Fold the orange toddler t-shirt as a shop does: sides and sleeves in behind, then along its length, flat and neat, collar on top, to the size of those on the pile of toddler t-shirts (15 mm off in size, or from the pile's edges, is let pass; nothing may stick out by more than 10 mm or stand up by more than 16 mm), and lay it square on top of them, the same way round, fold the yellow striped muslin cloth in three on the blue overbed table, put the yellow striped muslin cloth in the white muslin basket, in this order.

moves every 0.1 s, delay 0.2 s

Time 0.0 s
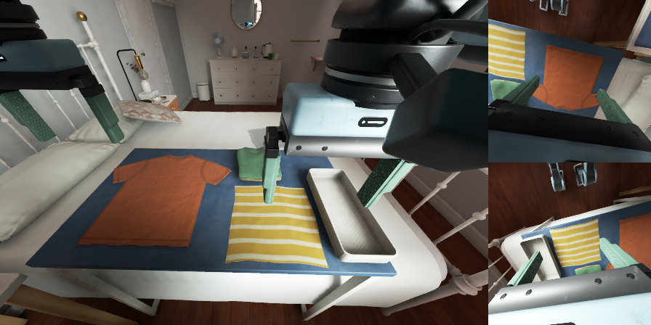C539 R524543284500600500400500504110e599503276 L434537309500600500400500505110e378509263 E502540

hold
B501501502
B504505506
B507511511
B511517517
B514522523
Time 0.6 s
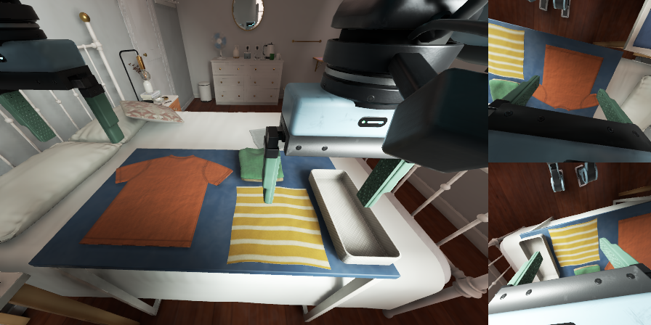C539 R524543284500600500400500504110e598504276 L434537309500600501400499504110e378509263 E502540

B517526528
B519530531
B520533534
B522535537
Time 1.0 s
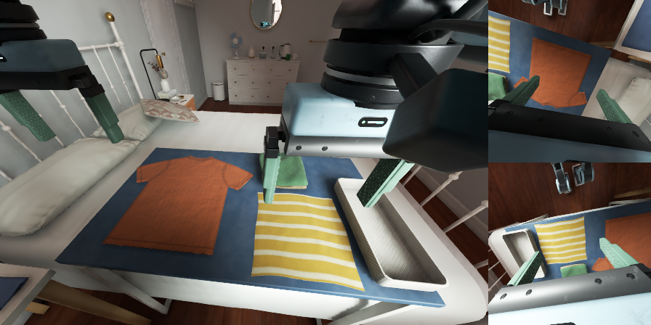C539 R524543284500600500400500504110e598503276 L434537309500600501400500504110e378509263 E502540

B523536539
B523537539
B523537539
B523536538
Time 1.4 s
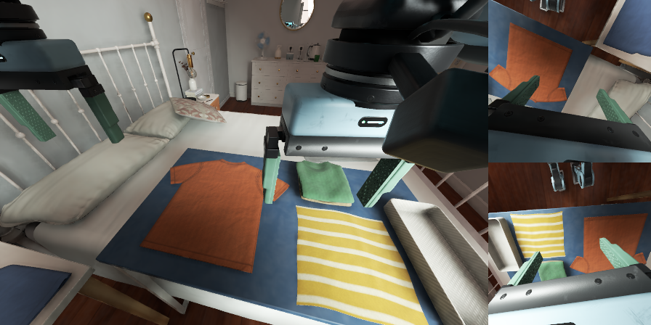C539 R524543284500600500400500504110e599503275 L434537309500600501400500504110e378509263 E502540

B521534536
B520531533
B518528530
B515524525
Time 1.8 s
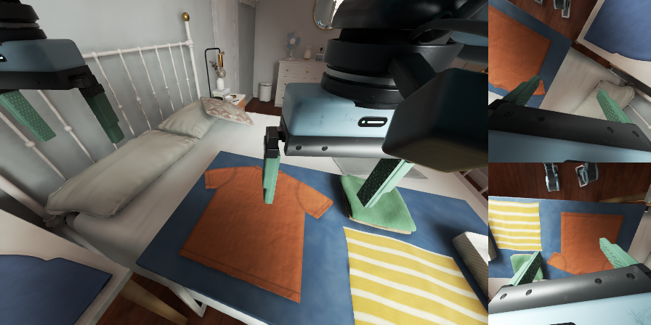C539 R524543284500600500400500504110e599503275 L434537309500600501400500505110e378509263 E502540

B512519520
B509514515
B506508510
hold
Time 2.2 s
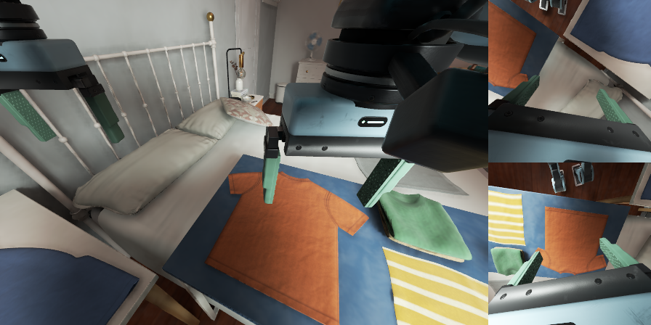C539 R524543284500600500400500504110e599503275 L435537309500600500400500505110e379509263 E502540

hold
hold
hold
hold
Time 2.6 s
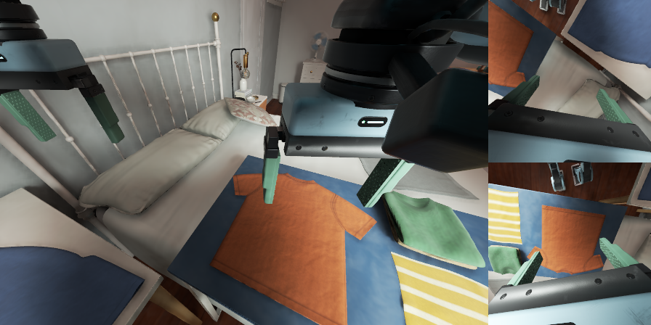C539 R524543284500600500400500504110e598503276 L434537309500600501400500505110e378509263 E502540

hold
hold
hold
E492502
E468508
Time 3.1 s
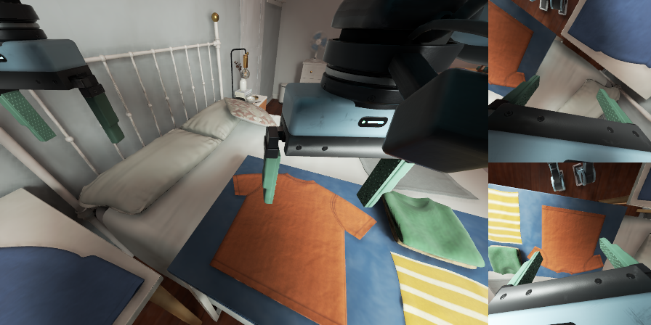C539 R524543284500600500400500504110e599503276 L434537309500600501400500505110e378509263 E502540

E436517
E407525
E394528
E401526
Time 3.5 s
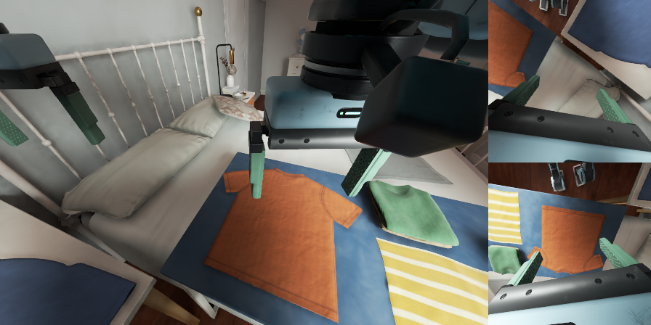C542 R515543287500600500401500488110e590503291 L423536298500600501401500488110e375508244 E493542

E427519
hold
hold
hold
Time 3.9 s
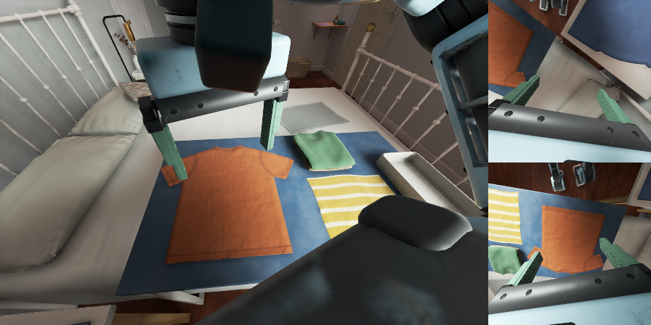C548 R492541289500600500413500450110e560501322 L402534264500600500413500451110e379506195 E471548

hold
hold
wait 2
B499498501
B497491503
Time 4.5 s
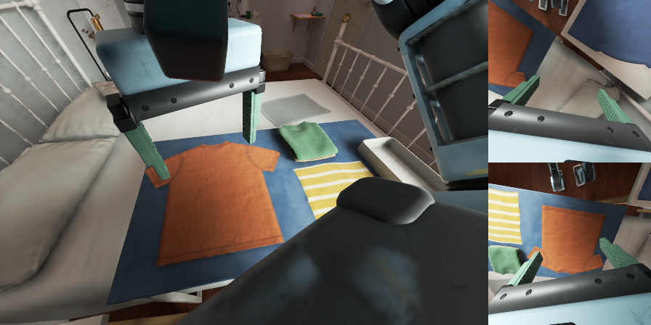C548 R490540289500600500415500447110e557500324 L401534260500600500415500448110e380506191 E469549

B495482506
B493476508
B491473509
B491473509
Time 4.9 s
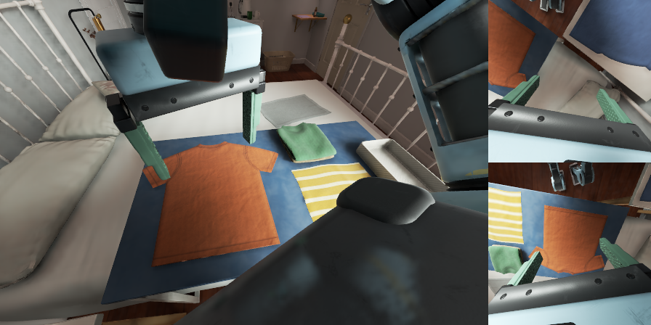C548 R490540289500600500415500447110e557500324 L401534260500600500415500448110e381506191 E469549

B493478507
B496486505
hold
hold
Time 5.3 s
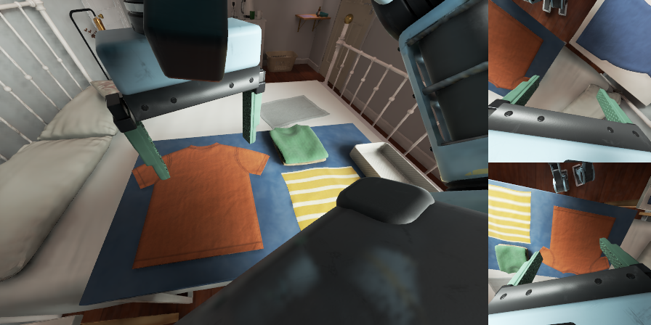C548 R490540289500600500415500447110e556500324 L401534260499600500415499448110e380506190 E468549

hold
hold
hold
hold
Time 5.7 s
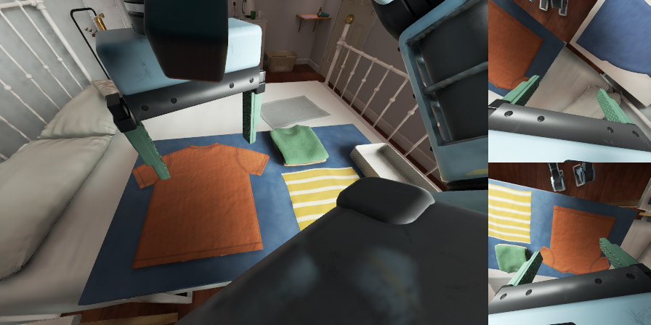C548 R490540289500600500415500447110e557500324 L401534260500600500415500448110e381506191 E469549

hold
hold
Le498504502
Le496509505
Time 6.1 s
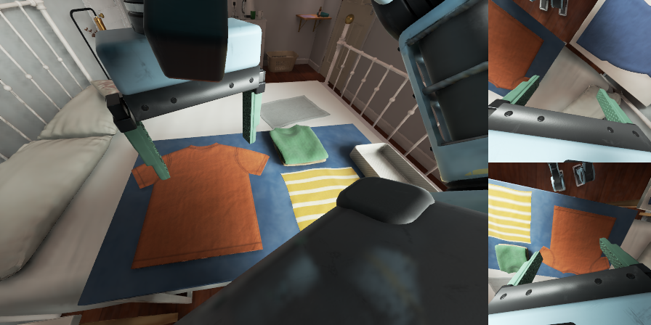C548 R490540289500600500415500447110e557500324 L401534260500600500415500448110e381506191 E469549

Le495513506
Le496512507
Le496513508
R501500501500500500460 L502501500500500500460e496513508
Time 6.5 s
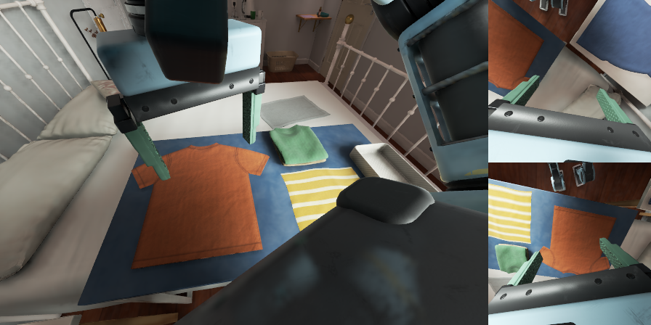C548 R490540289500600500415500447110e557500324 L401534260500600500415500448110e379511193 E469549

R503502505500501500460 L506505501500501500460e498507506
R505504509500502500460 L511508503500502500460
R506505512501502500460 L515509504500502500460
R507506514501502500460 L517511504500502500460
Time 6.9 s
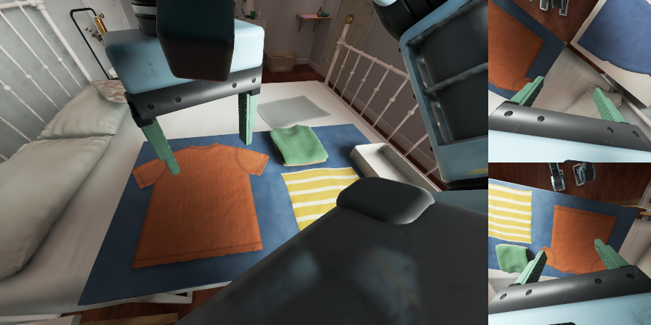C548 R491541291500600500414500449078e558501325 L404536261500600501414500449081e378514196 E469549

R507507515501502500473 L519512504500502500468
R508507517501503500500 L522514504500502500500
R509508518501503501500 L524515505499503500500
R510510519501503501500 L525516506500503500500
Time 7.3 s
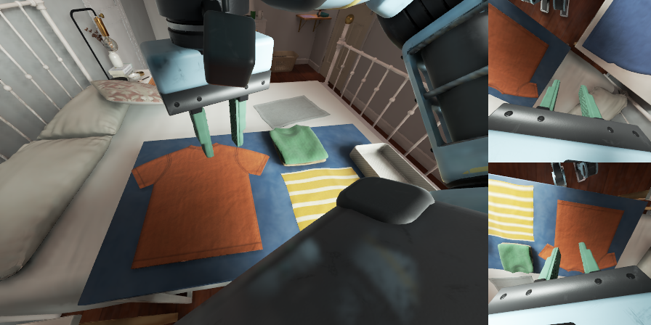C548 R494544297500600502412501452036e563505326 L412541262499600501412500452034e378515199 E469549

R510511520501503500500 L527517506500503500500e503499512
R510512521501504500500e516508502 L528518506500504500500
R510513521501504500500e517508502 L530518507500504500500
R511514522501504500500 L531519507500504499500
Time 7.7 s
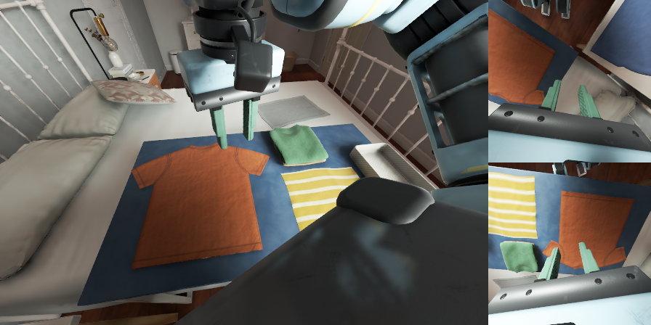C548 R498549306499600503410501456036e570509328 L424549265499600500410499457034e380515206 E469549

R512515522501504500500 L533521507500504499500
R512516523502504501500 L534521507500504500500
R511517523502505501500 L535521507500504500500
R511517523502505500500 L536522508500504500500
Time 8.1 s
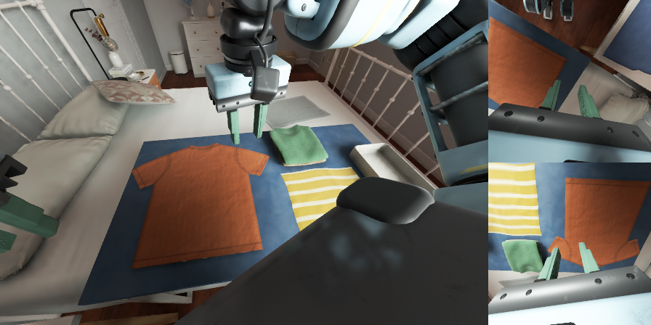C548 R503556316499600504408501461036e578515329 L438558268500600500407500462034e383516216 E469549

R511518523501505500500 L536522508500504499500e516501529
R511519522501504500500 L536522508500504499500
R511519521502504500500e513510499 L536522507500505500500
R510520521502505501500e515509498 L537522507500505500500
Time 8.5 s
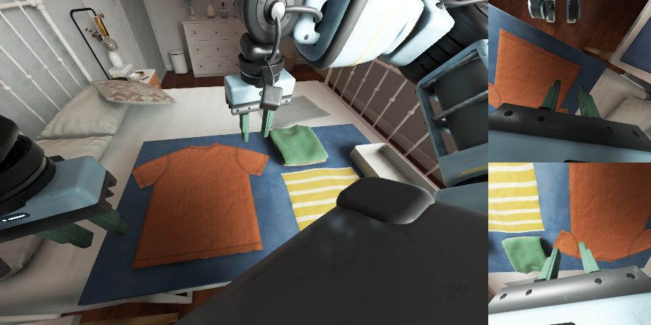C548 R508563325499600506405501468036e584521330 L454567271500600500405500468034e389517229 E469549

R510520520502505501500 L537522507500504500500
R510520519502504500500 L536522507501504500500
R510520519502504500500 L535521507501504499500
R509521518501504501500 L534520507500503499500
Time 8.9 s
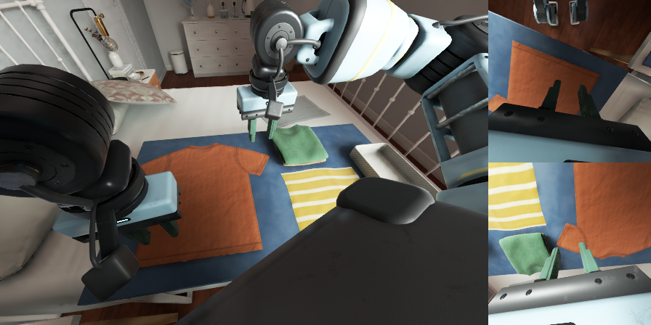C548 R512572334499600509403501475036e590525329 L470577274499600500403499475034e400520243 E469549

R508522517502503501500 L534520507500503500500e528507524
R508522516502503501500 L533519506500503500500e530505522
R508521514502503501500 L532518505500503500500
R507521513502503500500 L529517506501503500500
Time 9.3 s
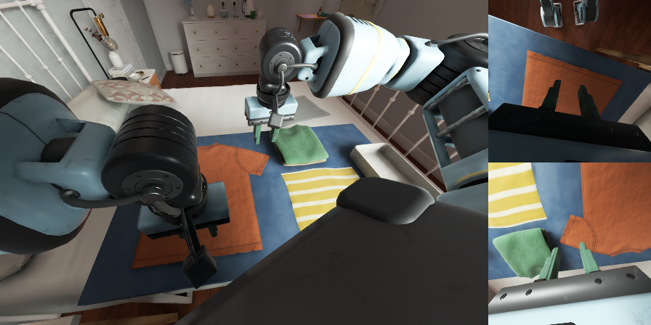C548 R516582342498599511402501480036e594530328 L485586277500600500402500479034e412523254 E469549

R506520512501503500500 L528516505501503499500
R505519511501502501500 L527515505500503499500
R505518511501502501500 L524514504500502500500
R505517510501502500500 L522513504500502500500
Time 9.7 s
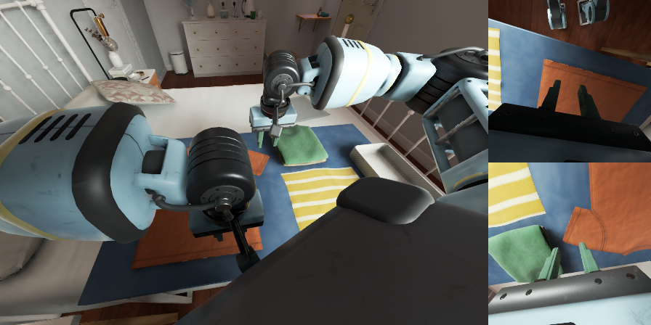C548 R519590347498599513401500484036e596534328 L498593279500600500401500484034e423527261 E469549

R504515508501502500500 L520512504500502500500
R503514507501502500500 L518511503500502500500e516513507
R503513506501502501500e503501499 L516509503
R503510504 L513507502500501500500
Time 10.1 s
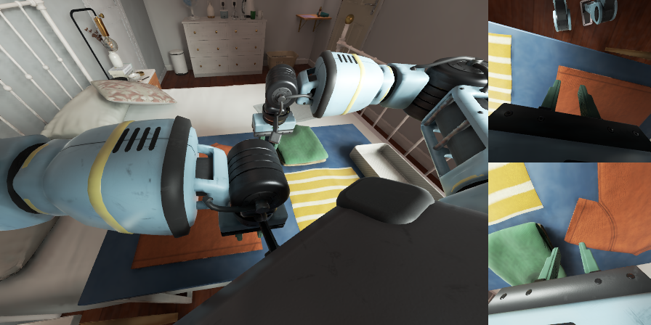C548 R521597351498599515401500487036e597537328 L507598281500600500401500487034e432532265 E469549

R502504502 L507503501
hold
R499500500
hold
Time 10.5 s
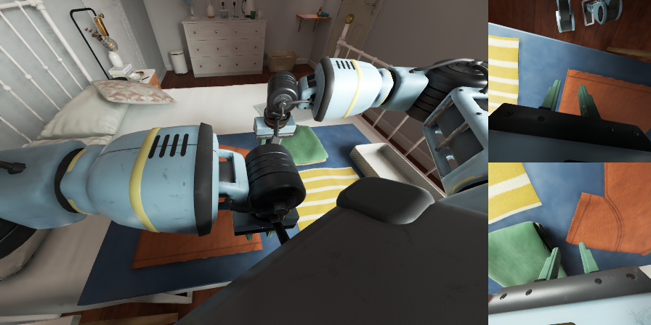C548 R521600352498599515401500488036e598537327 L510600281500600500401500488034e435533266 E469549

hold
R499502500 L499503499
R498505499 L498505498
R498508499501501499500 L498508498500500499500
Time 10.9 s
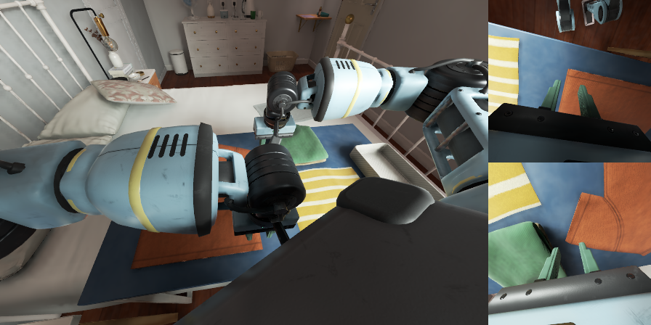C548 R521600352498599515401499488036e597537328 L510600281500600500401500488034e435534266 E469549

R498509498 L498509498
R498510499 L498510498
R499510499 L499510499
R500509499 L499509500
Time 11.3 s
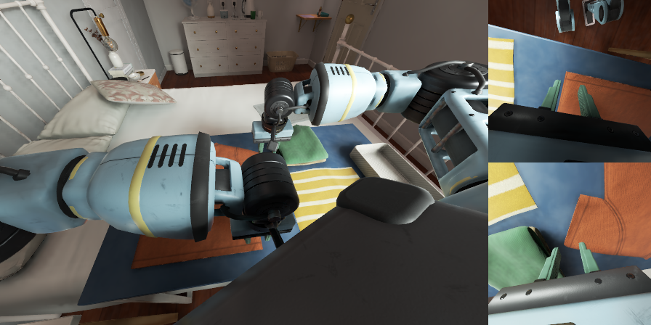C548 R520604351499599516401500488036e596538328 L509604280501600500401501488034e434536266 E469549

R500507500 L500507500
R500504500
hold
hold
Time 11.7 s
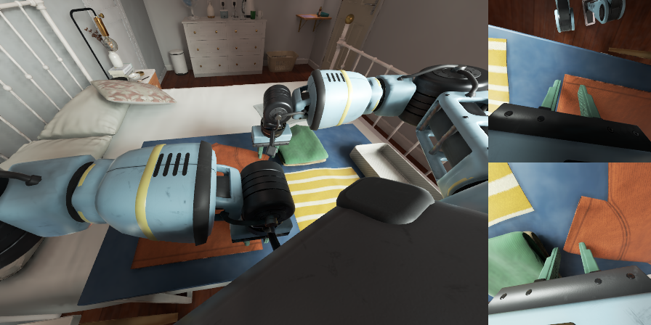C548 R520607351499599516401500488036e596539328 L509607280501600500401501488034e434537266 E469549

hold
L500501500
R500501500 L500502500
R500503501 L500503500
R500504501 L500503500
R500503500 L500503500
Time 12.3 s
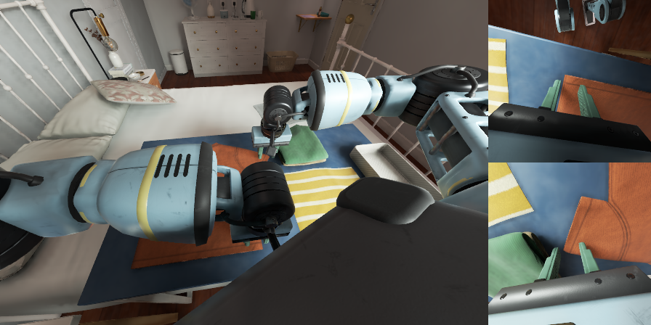C548 R520607351499599516401500488036e596540328 L509607280501600500401501488034e434538266 E469549

R500503500 L500502500
R500503501 L500502500
R500503501 L500503500
hold
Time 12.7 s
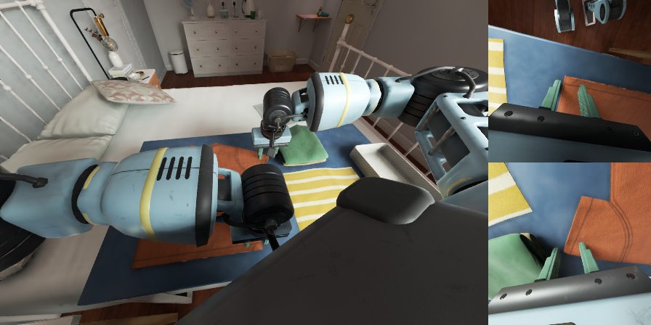C548 R520608351498599516401500488036e595540329 L509608280501600500401501488034e434538266 E469549

hold
R499503500500500500497 L499502500500500500497
R497503500 L497502500
R496503500 L495502500500500500497
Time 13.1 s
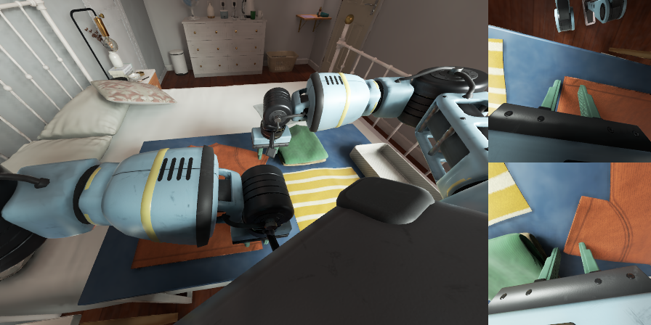C548 R520608352498599516401500488036e595540329 L509609280500600500401500488031e434538266 E469549

R495503500500500499497 L494502500
R495503499 L494503500500500500497
R495503499500500500497 L495503500
R496504500 L496503500500500500497
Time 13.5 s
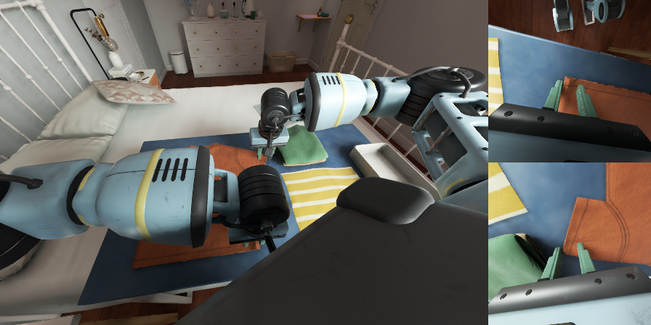C548 R518608351498599516401500488029e593540329 L507609280500600500401500488025e432538265 E469549

R498503500500500499497
L498502500500500499497
R501504500499500500497
L500503500500500500497
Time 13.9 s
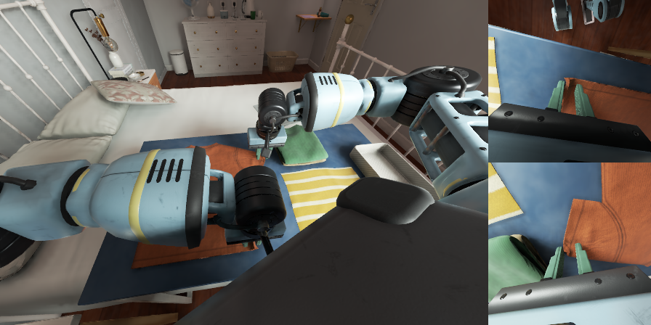C548 R517608351498599516401500489023e592540330 L506609280500600500401500488018e431538265 E469549

R501503500500500499497 L500503500
L500503500500500500497
R501503500500499499497
L500503500500500500497
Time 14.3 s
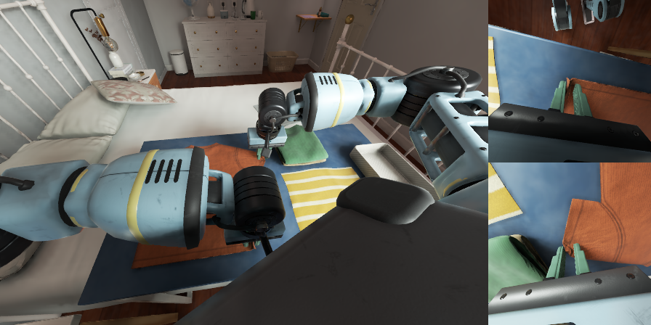C548 R517608351498599516401500489017e593540330 L506609280500600501401500488013e431538265 E469549

R501503500500500500497
L501503500499500499497
R501503500500500499497
L500503500500500500497
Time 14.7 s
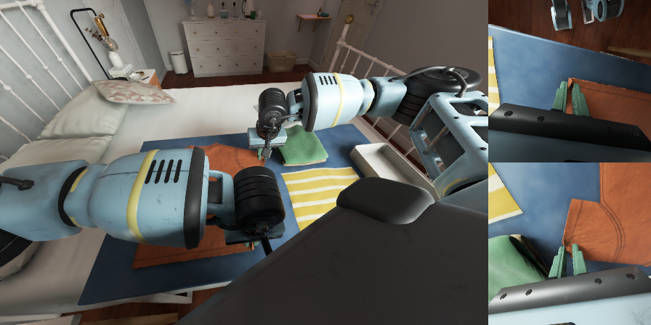C548 R517608351498599516401500488012e593540330 L506609280500600500401500488008e431538265 E469549

R501503500499500499497
hold
R501503500500500500497
hold
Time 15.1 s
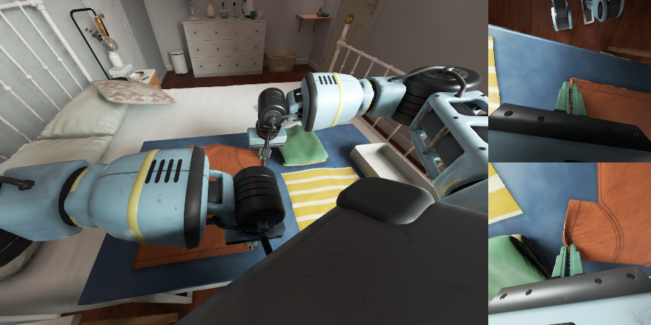C548 R517608351498599516401500488005e592540330 L506609280500600501401500488005e431538265 E469549

L500503500500500499507
hold
hold
R500499500500500498500 L500501500500500499490
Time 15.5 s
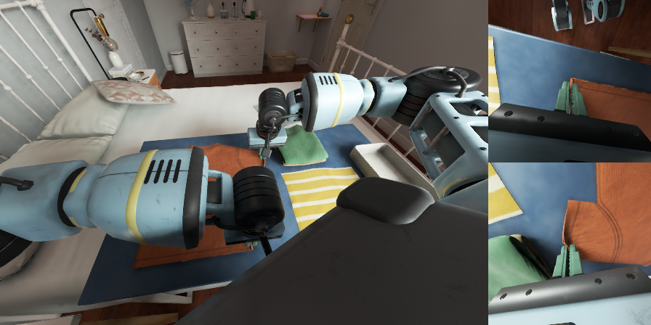C548 R517608351498599516401500488003e593540330 L506609280501600501401501488005e431538265 E469549

R499494500 L499500500
R497489500500500497500 L499498500500500497500
R495485499500500497500 L499496500500500497500
R493483499500500497500 L498495500500500496500
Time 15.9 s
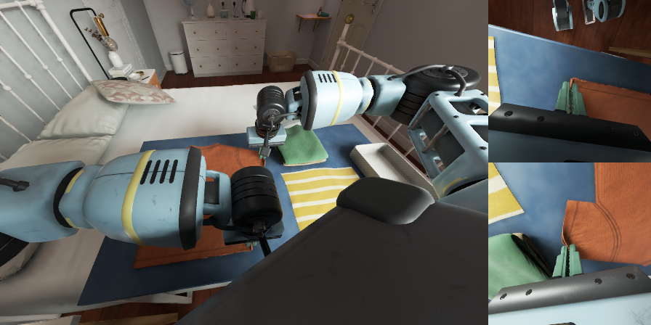C548 R516606351501599516401502488003e591539330 L506608280503600501401503488004e429538264 E469549

R491482499500500497500 L497495500500500496500
R489481498500500496500 L496494499500500496500
R486480498501500496500 L495493499501500496500
R483480498501500496500 L494493499501500495500
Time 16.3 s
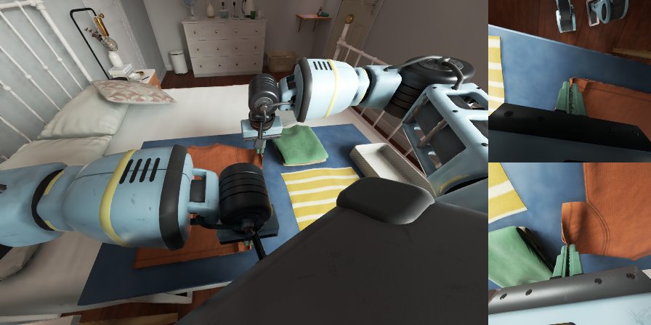C548 R513598351506598516401508488003e585536332 L504606280508600501401508488004e425538263 E469549

R480481497500500495500 L493494499500500495500
R477482497500500495500e468487504 L492494499500500494500
R474483497501500495500e465487503 L491494499501500494500
R471485496501500495500e464487501 L490495499501500494500
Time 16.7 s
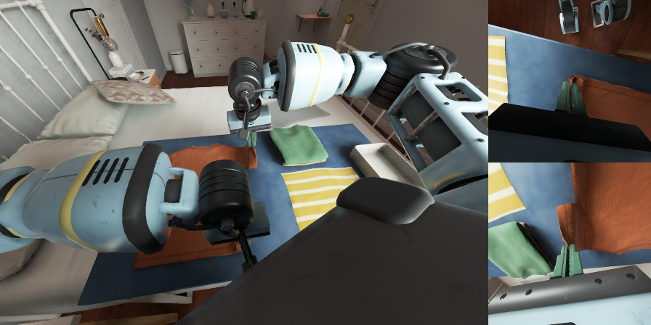C548 R504590350512598517402514488003e574531334 L501603279516599502402516488004e418539260 E469549

R469488495500500495500e460492500 L489496499500500494500
R467491495500500495500e458494498 L488496499500500494500
R465493496501499495500 L488496499501500494500
R465498496501499495500 L488498499501500494500
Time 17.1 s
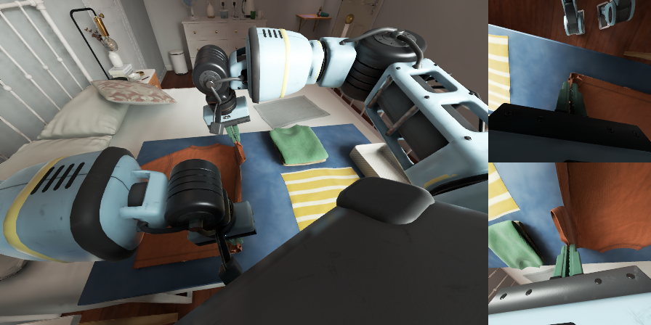C548 R491584348520596518403522489003e557527333 L497601279525597503404525488004e409540255 E469549

R466502495501500495500 L488499498501500494500
R467506495501500495500 L488501499500500494500
R469509496500500495500 L489502499500500494500
R471512496500500495500 L490503499501500494500
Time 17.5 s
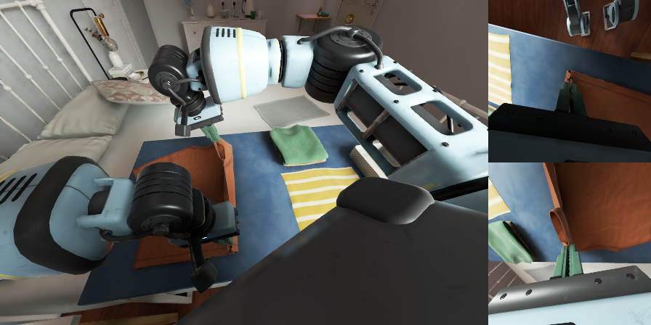C548 R476584346527594519405530488003e538527330 L492600278533594504407534489004e401544248 E469549

R473515496501500495500 L491503499501500494500
R476517497501500495500 L492504499500500495500
R479518497501500495500 L493505499500500495500
R483518498501500496500 L494505500501500495500
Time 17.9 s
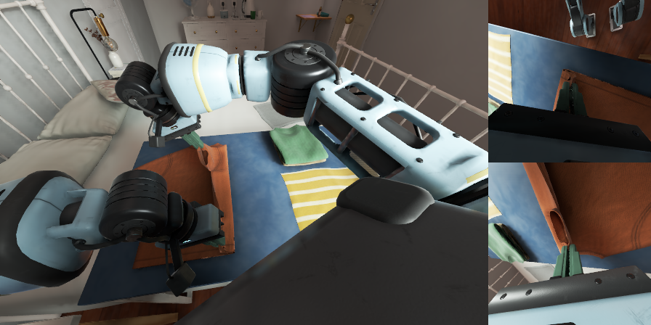C548 R464590344535592520408537489003e521532323 L488602278541591505410541489004e395548242 E469549

R486519498501499496500 L495505500501500495500
R488518498500499497500 L496505500500500496500
R490517498500500497500 L497506499500500496500
R493516499500500497500 L498505500501500496500
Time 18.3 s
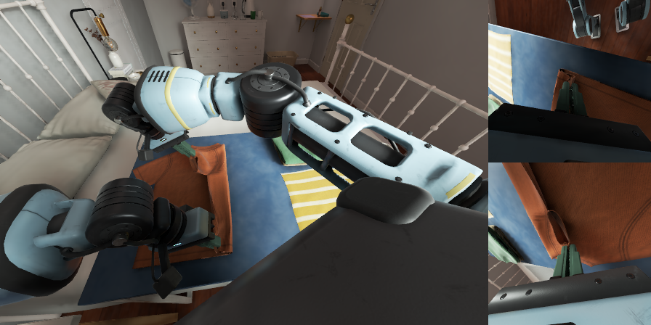C548 R457598343540589521410543489003e510538316 L485604278547588505413548489004e392552238 E469549

R495515499501500497500 L498504500501500497500
R496513500501500498500 L498504500500500497500
R498511500500500498500 L499503500
R499507500 L499502500500500499500
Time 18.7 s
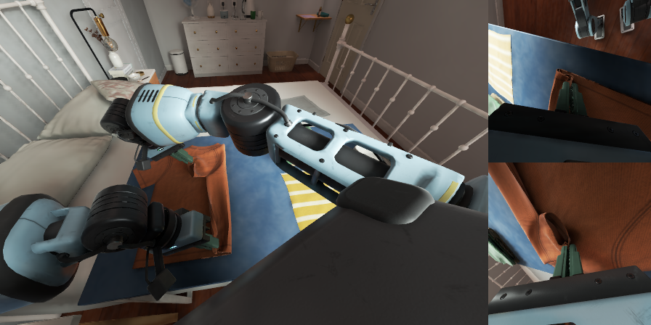C548 R455605343544587521412547489003e504544311 L484606278552585506415552490004e390555234 E469549

hold
hold
hold
hold
hold
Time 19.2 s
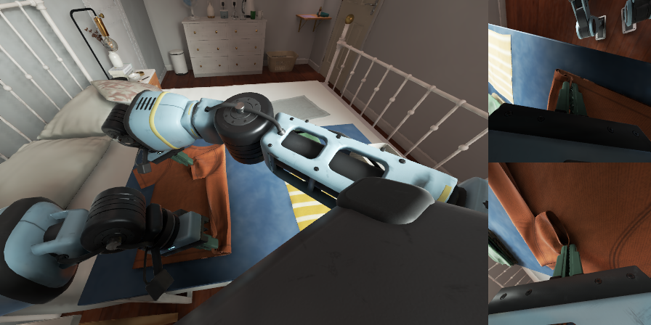C548 R454606343545587521413548489003e502545309 L484606278553585506416553490004e389556234 E469549

R498496499500500501533 L499496500500500500530
R495493499500500503500 L496493499
R492494499500500504500 L492494499
R489496499500500505500 L490496499500500502500e495492495
R486498499500500505500 L487497498500500503500e495490495
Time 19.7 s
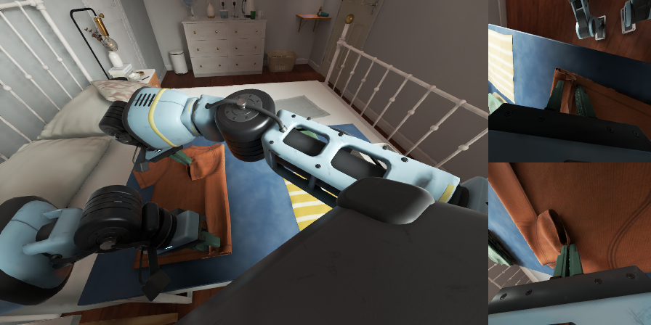C548 R452604343541589521411544489003e503544310 L482604277552585506416553490034e388554233 E469549

R485499499499500506500 L485498498500500504500
R484499498499500508500 L484499498499500505500
R483497498499500509500 L483497498499500507500
R485494498499500508500 L484494498499500508500
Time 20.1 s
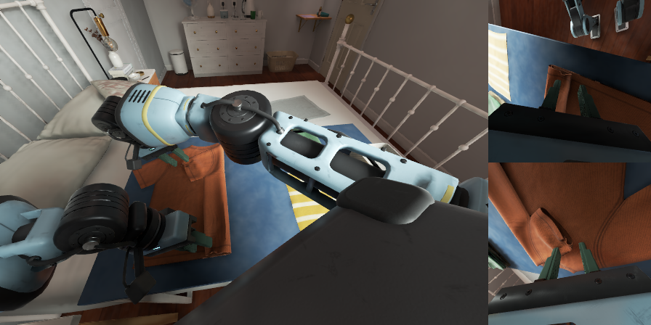C548 R446603342533592520407535488036e501543308 L476603277547588506413548489034e386551230 E469549

R485491498499500507500 L485490498499500509500
R486485499500500507500 L487485498499500509500
R488482499500500507500 L489481499499500509500
R492481499499500506500 L492481499499500509500
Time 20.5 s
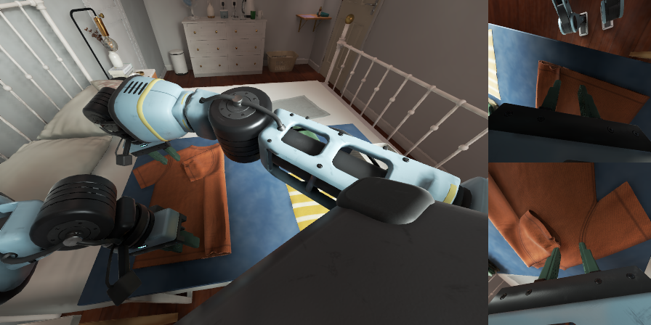C548 R439599341522596519404525488036e501541307 L470599276536593505407536489034e386544230 E469549

R495484499499500505500 L495484499499500507500
R497489500 L497490500499500504500
R499496500500500501500
L500500500
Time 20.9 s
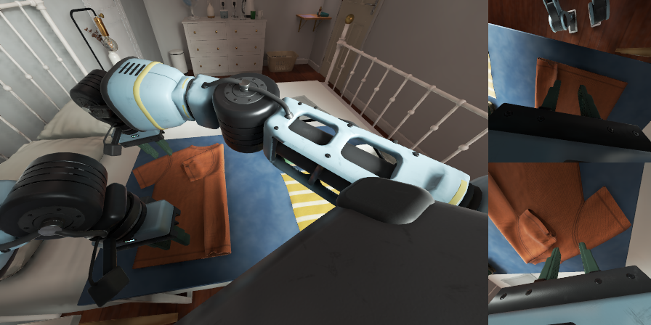C548 R437592341515597518402518488036e502537309 L467592275526597503404526488034e387537232 E469549

hold
B500501500
B503505500
R500501500 B508513500
B513521501
